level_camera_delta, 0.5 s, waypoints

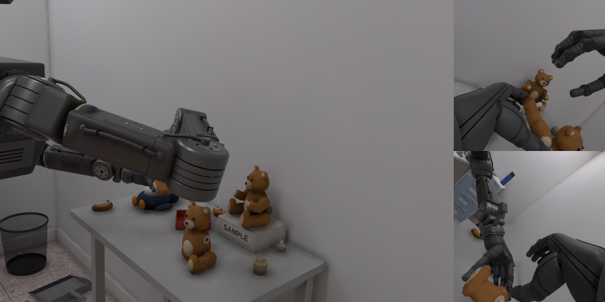R -138 314 1113, -2 91 42, -48 -38 79, 52, tips 13 7 104, 18 71 105, 4 71 105, -10 72 102, -23 74 92. L -146 403 1121, 64 23 -73, -75 2 -66, 80, tips 12 5 105, 18 -88 105, 3 -87 105, -10 -80 102, -23 -79 90. Base. Camera 562, 2 25 97, 100 -6 0

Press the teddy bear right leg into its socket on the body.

R523442473499543522501t500500500i500500500m500500500r500499500l500499500 L508569443553489541485t501456498i499530503m502520500r500500500l500499499 B500500500
